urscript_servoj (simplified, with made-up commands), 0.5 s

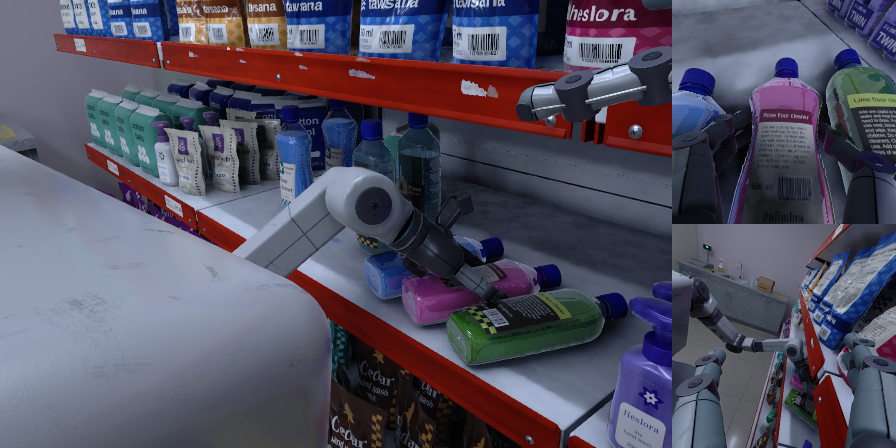R joints 46 54 5 138 127 -64 55, 406 -121 390, 8 98 -16, 93 -1 37, 126, tips 0 -75 146, 12 74 147, -12 74 147. L joints 36 20 -15 101 -143 72 -100, 683 114 27, 65 -39 -66, -52 -86 0, 70, tips 0 44 145, 12 -44 147, -12 -43 147. Torso joints 223. Camera 58 -257 422, 63 68 -38, 72 -69 -6
right: servoj([0.8030, 0.9399, 0.0928, 2.4027, 2.2213, -1.1100, 0.9673])
right: rq_move(0)
right: set_thumb([0.000, -0.075, 0.146])
right: set_index([0.012, 0.074, 0.147])
right: set_middle([-0.012, 0.074, 0.147])
left: servoj([0.6265, 0.3450, -0.2572, 1.7542, -2.4997, 1.2592, -1.7438])
left: rq_move(113)
left: set_thumb([0.000, 0.044, 0.145])
left: set_index([0.012, -0.044, 0.147])
left: set_middle([-0.012, -0.043, 0.147])
set_torso([0.223])

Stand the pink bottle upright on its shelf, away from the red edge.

right: servoj([0.8012, 0.9413, 0.0975, 2.4065, 2.2228, -1.1092, 0.9693])
left: servoj([0.6172, 0.3459, -0.2570, 1.7545, -2.4994, 1.2491, -1.7469])
left: rq_move(104)
left: set_thumb([0.000, 0.046, 0.145])
left: set_middle([-0.012, -0.045, 0.147])
